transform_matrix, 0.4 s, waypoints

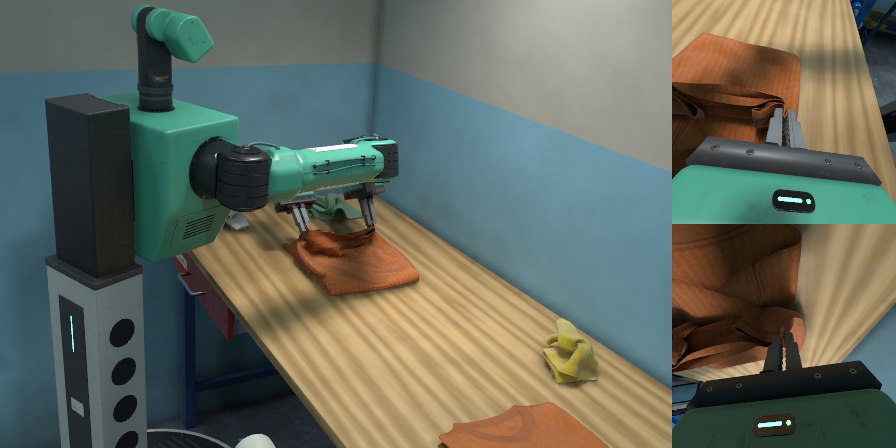R 693 -149 897, -16 -47 -87, 92 -38 4, 6. L 510 -59 896, -32 -72 -61, -91 41 0, 6. Base. Camera -991 -1295 1696, 74 56 -37, 62 -78 6
right matrix: 0.351 0.922 -0.162 0.693 0.794 -0.384 -0.471 -0.149 -0.496 0.037 -0.867 0.897; gripper: 0.006
left matrix: -0.253 -0.913 -0.320 0.510 -0.557 0.408 -0.724 -0.059 0.791 -0.005 -0.612 0.896; gripper: 0.006
base: 0.000 0.000 0.000

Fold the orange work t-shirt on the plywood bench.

right matrix: 0.350 0.927 -0.136 0.704 0.809 -0.373 -0.454 -0.126 -0.472 0.049 -0.880 0.867; gripper: 0.007
left matrix: -0.256 -0.914 -0.317 0.519 -0.572 0.407 -0.712 -0.037 0.779 -0.001 -0.626 0.867; gripper: 0.008
